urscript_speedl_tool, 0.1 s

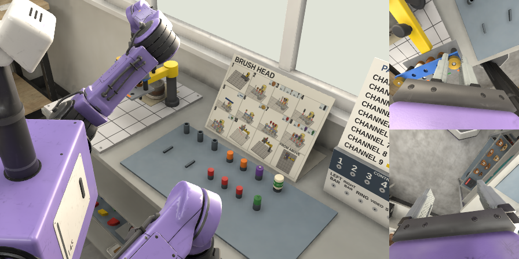R -4 668 402, 0 100 0, 3 0 100, 94. L -169 743 1285, 0 100 0, 15 0 -99, 26. Base. Camera 1001, 0 61 79, 100 0 0

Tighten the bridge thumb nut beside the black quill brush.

speedl(in_tool([0.000, 0.000, 0.000, 0.00, 0.00, 0.00]), a=5) # right
rq_move(0) # right
speedl(in_tool([0.000, 0.000, 0.000, 0.00, 0.00, 2.21]), a=5) # left
rq_move(254) # left
set_base([0.000, 0.000, 0.00])
